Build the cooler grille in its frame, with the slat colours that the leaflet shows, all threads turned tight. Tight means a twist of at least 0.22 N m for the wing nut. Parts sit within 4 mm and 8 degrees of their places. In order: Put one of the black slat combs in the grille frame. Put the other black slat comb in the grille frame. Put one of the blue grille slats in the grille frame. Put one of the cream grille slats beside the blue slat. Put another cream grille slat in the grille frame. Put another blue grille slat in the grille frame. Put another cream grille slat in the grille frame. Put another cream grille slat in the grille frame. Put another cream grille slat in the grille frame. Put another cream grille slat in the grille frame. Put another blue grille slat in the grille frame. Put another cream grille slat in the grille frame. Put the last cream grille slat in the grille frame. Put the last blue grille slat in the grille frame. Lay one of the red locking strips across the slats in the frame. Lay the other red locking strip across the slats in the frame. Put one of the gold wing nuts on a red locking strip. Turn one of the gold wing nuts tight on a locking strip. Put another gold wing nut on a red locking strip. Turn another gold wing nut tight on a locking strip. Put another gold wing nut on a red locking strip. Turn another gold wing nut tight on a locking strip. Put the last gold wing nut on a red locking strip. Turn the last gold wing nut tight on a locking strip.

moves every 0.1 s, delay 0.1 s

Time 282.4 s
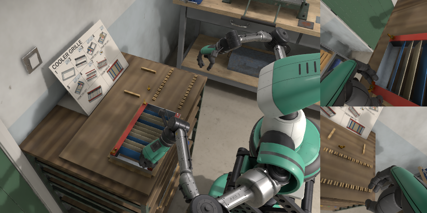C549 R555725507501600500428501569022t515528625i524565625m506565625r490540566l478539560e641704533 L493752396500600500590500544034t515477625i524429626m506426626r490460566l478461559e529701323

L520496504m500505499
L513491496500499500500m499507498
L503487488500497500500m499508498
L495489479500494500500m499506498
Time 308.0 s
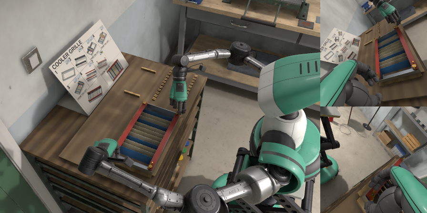C549 R526750461499600500501500400032t515523625i524570625m506571625r490540566l478539560e596717521 L459721376502600506491506401022t515472624i524434625m506435625r490460566l478461559e528697326

R490512499500492499500
R477507502500495500500
R470500504
R473498510
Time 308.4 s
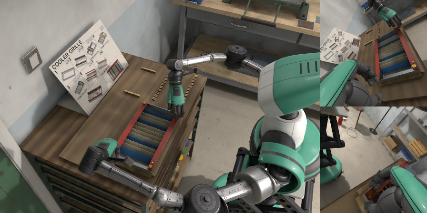C549 R521753461500600500509500400033t515523625i524570625m507571625r490540566l478539560e591718517 L459721376502600506491506401022t515472624i524434625m506435625r490460566l478461559e528697326

R482498517500500500500
R494498521
R504496520i499495499e507495507
R511491511500499500500i499493499
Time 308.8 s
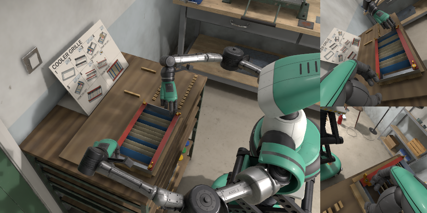C549 R514753467500600500509500400035t515523625i524575626m506571625r490540566l478539560e586718513 L459721376502600506491506401022t515472624i524434625m506435625r490460566l478461559e528697326

R514487500500497500500i499492499
R519488487500494500500
R522494481500492500500
R522503483500491500500i501502500
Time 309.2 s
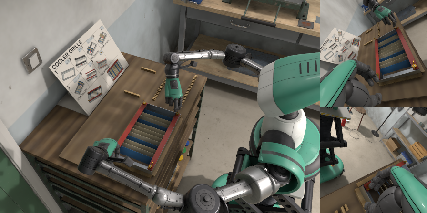C549 R521749465500600500514500401031t515523625i523567625m506571625r490540566l478539560e589716516 L459721376502600506491506401022t515472624i524434625m506435625r490460566l478461559e528697326

R517510488500491500500
R505513494500491500500i501502500
R491512496500492499500
R477507497500495499500
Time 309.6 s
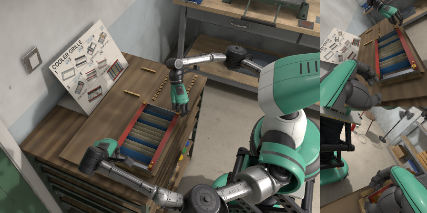C549 R525752461499600500527500404032t515523625i524570625m506571625r490540566l478539560e590718517 L459721376502600506491506401022t515472624i524434625m506435625r490460566l478461559e528697326

R469501497e476494478
R471498504e481492482
R479498512e488494488
R491497520i499498500e498495498
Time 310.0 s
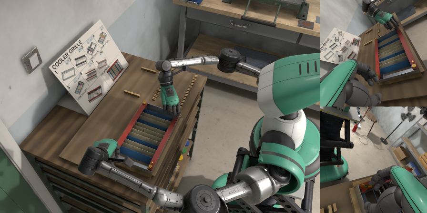C549 R515753461500600500530500405034t515523625i525573625m506571625r490540566l478539560e582717509 L459721376502600506491506401022t515472624i524434625m506435625r490460566l478461559e528698326

R500495521500500501500e503498504
R508491513500499501500i499494500e507497508
R514488501500497500500i499493499
R521489491500494500500
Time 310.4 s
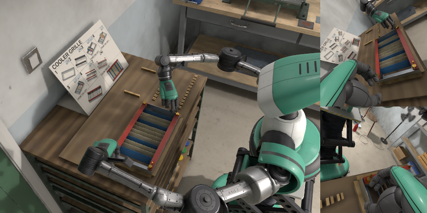C549 R515750467499600499531500405032t515523625i523569625m506571625r490540566l478539560e583715510 L459721376502600506491506401022t515472624i524434625m506435625r490460566l478461559e528698326

R526495486500492500500
R525502488500491500500i501502500
R519509492500491499500
R506513495500491499500i500502501
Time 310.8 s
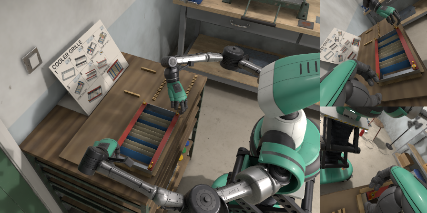C549 R524750463499600500541500409032t515523625i524569625m506571625r490540566l478539560e586716513 L459721376502600506491506401022t515472624i524434625m506435625r490460566l478461559e528698326

R493513495500491499500t500504499i500498500m500498500
R487506494t500506500i500492500m500492500
R487500494500498500500i500495500m500490500
R489498495t500504500i500495500m500495500
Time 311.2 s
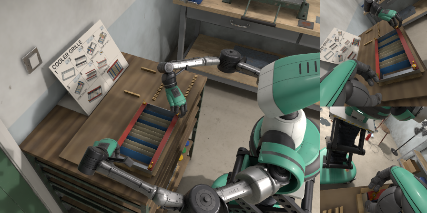C549 R522754461501600500550499413024t515527624i524565625m507567626r490540566l478539560e582718509 L459721376502600506491506401022t515472624i524434625m506435625r490460566l478461559e528698326

R492499495t500505500i500496500m499500499
R501499497t500502500i500499500m499498499
R509500498t501509497i499496498m499492497r500500499l500500499e508498509
R510500500t503522491i498489496m500485495r500500497l501500497
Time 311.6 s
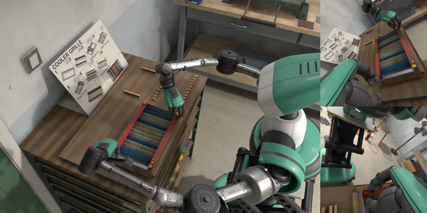C549 R520753459500600500550500413016t515532624i524561625m506564625r490540566l478539560e580718507 L459721376502600506491506401022t515472624i524434625m506435625r490460566l478461559e528698326

Rt504531486i498484494m499483493
Rt504525489i498489496m499488495r500500497l501501497
Rr500500497l501501497
R501500499500502500500t503515493i499498499m500492496r500500497
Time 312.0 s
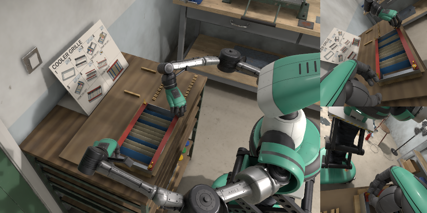C549 R522753459500600500550500413000t514541621i522551622m505557623r490540562l479540556e582717509 L459721376502600506491506401022t515472624i524434625m506435625r490460566l478461559e528698326

R502500499500510500500t503507497i501502501m501496498r500500497l500500498
R502500499500520500500t502502499i501504501m501498499r500500497l500500498
R502500499500533500500t502499501i501505502m501500500l500500498
R503500499500543500500i501502502m500498500r500501498l500501498e532501527
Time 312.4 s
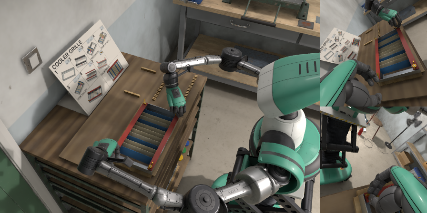C549 R522753459500600500532500405000t513541621i522554623m506557623r490540559l479540553e584718512 L459721376502600506491506401022t515472624i524434625m506435625r490460566l478461559e528698326

R503500499500549500500t502498501i501501501m500499500l500501499
R502501498500550501500t503499501i500501501m500499500r499502500l500501500
R501501498499550501500t504498501r499501502l500500502e532492520
R501500498499549501500t504498501r500500503l500499503
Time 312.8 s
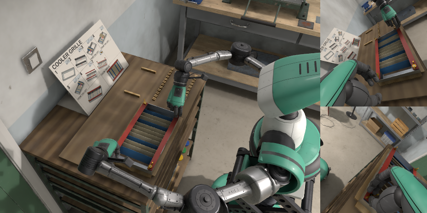C549 R522753458500600501466501406006t511537623i523557625m507559625r490542558l479541552e597717522 L459721376502600506491506401022t515472624i524434625m506435625r490460566l478461559e528698326

R501501499499544500500i500501500m499498500r500499503
R500500499499539500500r500499503l501499502
R500501500500536500500t505500500l501500502
R499501500500535500500r500500502
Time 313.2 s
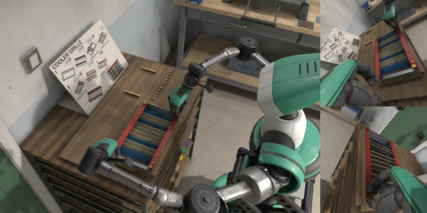C549 R522753457500600500420500441011t510534624i523558625m507561626r490541562l479539556e605713526 L459721376502600506491506401022t515472624i524434625m506435625r490460566l478461559e528698326

R499501500500535500500m500497499r500500502l500500502e495490497
R500501501500536500500
R500501501501536500500
R500501501501536500500t507503500m499495498
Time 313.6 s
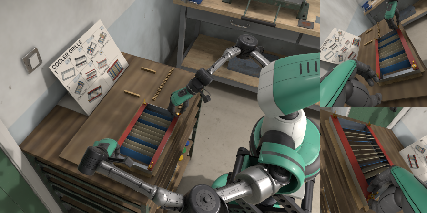C549 R522753457500600500401500485013t509533624i523558625m508562626r490541564l478539558e604710525 L459721376502600506491506401022t515472624i524434625m506435625r490460566l478461559e528697326

R499501501501536500500t506504500m498496498r500500499l501500499
R500501502500534500500t506505500r500500498e477493485
R500501502500527500500l500500498
R500501503501519500500t508504500i500499500m499493498r500500498
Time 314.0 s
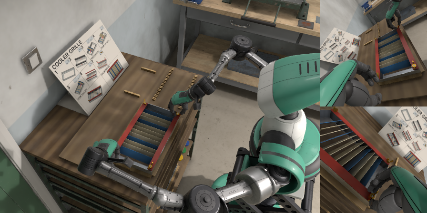C549 R521753457500600500406500534013t506533624i523558625m508564626r490541562l479539557e594707519 L459721376502600506491506401022t515472624i524434625m506435625r490460566l478461559e528698326

R501501503501514499500t509503500
R501501503500513499500t509503500r500501500
R501501503500513500500t509502500i500501500m498493498r500500501l501500501
R501501502501513500500i500502500m498496498
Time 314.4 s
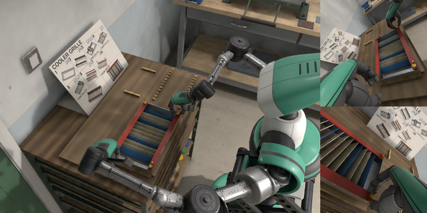C549 R521753457500600500413500549013t506532624i523557625m509564626r490541562l479539556e590707517 L459721376502600506491506401022t515472624i524434625m506435625r490460566l478461559e528698326

R502501502501513499500i500501500m498494498r500500502
R501500501500500500500t510502501i500502501m498496499l500500501
Ri501500500m497493499r500500501
Ri500501500m498496499l500500501
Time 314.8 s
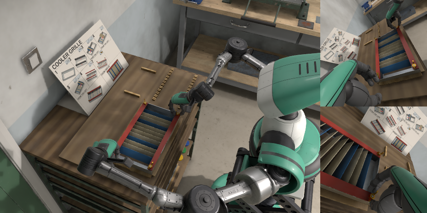C549 R521753457500600500415500552014t506532624i523559626m508563626r490541563l479539557e589707515 L459721376502600506491506401022t515472624i524434625m506435625r490460566l478461559e528698326

R501500501
hold
hold
R502501502500496499500t509502500m499497498r500500501
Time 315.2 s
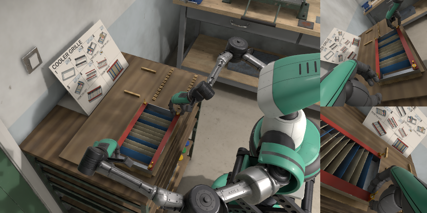C549 R521753457500600500414500552015t506532624i523560625m508563627r490541564l479539558e589707516 L459721376502600506491506401022t515472624i524434625m506435625r490460566l478461559e528698326

R502502503500489499500t509500500i501503500m499499498l500500501
R503502503500483499500t509497500i501505500m498501499r500500502
R502501502500481499500m498502499l500500501
R501499502500486500500t507497501i500503500m499502500
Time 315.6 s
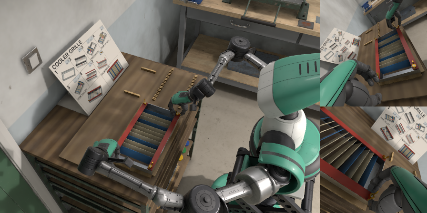C549 R522753457501600500407501536019t511530624i524564625m508564625r490541565l478539559e593708519 L459721376502600506491506401022t515472624i524434625m506435625r490460566l478461559e528698326

R501495502500494500500t505498501m499501500
R500486504m499500500e503491501
R500477507500501500500t501500500
R500470518501504500500t499495499i500506500m499505499
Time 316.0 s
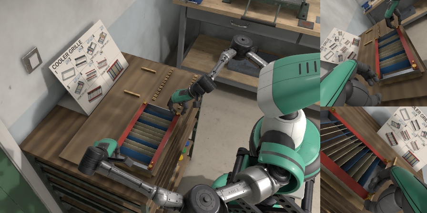C549 R522749459501600500404501527024t517527625i524565625m506566625r490541566l478539559e596706521 L459721376502600506491506401022t515472624i524434625m506435625r490460566l478461559e528698326

R501468530500508500500t498490500i500511500m500511500
R500468541500510500500t498486500i500515500m500514500
R500469547500511500500
R500470549500512500500e520490508
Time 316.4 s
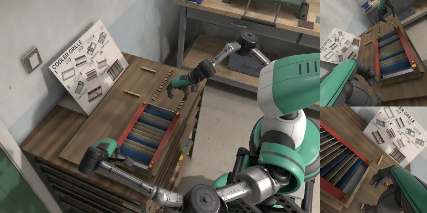C549 R522737471501600500407501538048t515516625i524579625m506579625r490541566l478539559e601703523 L459721376502600506491506401022t515472624i524434625m506435625r490460566l478461559e528698326

R500470548500512500500e518488506
R501475539501509500500
R500483527501506500500
R500491515500504500500
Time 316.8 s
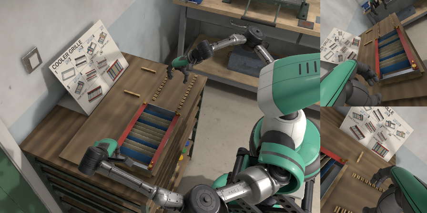C549 R521726490501600500414500551054t515512625i524582625m506581625r490541566l478539559e609699527 L459721376502600506491506401022t515472624i524434625m506435625r490460566l478461559e528698326

R500497506
R500499501
hold
hold
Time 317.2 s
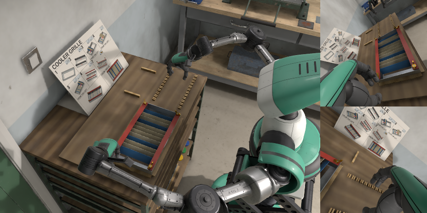C549 R521725492501600499415501553054t515512625i524582625m506581625r490541566l478539559e609699527 L459721376502600506491506401022t515472624i524434625m506435625r490460566l478461559e528698326

hold
hold
hold
hold
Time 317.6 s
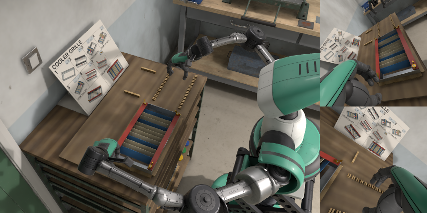C549 R521725492501600500415501553054t515512625i524582625m506581625r490541566l478539559e609699527 L459721376502600506491506401022t515472624i524434625m506435625r490460566l478461559e528698326

hold
hold
hold
hold
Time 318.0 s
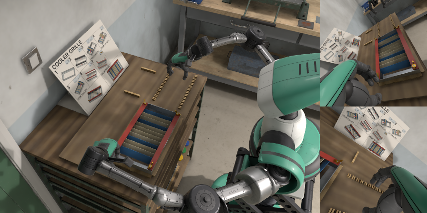C549 R521725492501600500415501553054t515512625i524582625m506581625r490541566l478539559e609699527 L459721376502600506491506401022t515472624i524434625m506435625r490460566l478461559e528698326

done
